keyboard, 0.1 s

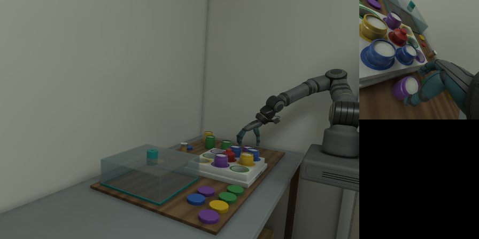R 334 325 1222, 0 100 0, -100 0 4, 67, tips 12 -1 104, 18 79 105, 4 79 105. Base. Camera 420, 1 18 98, 100 -4 0

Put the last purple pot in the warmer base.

> f7 x6 thumb 0 2 0 index 0 -3 0 middle 0 -3 0
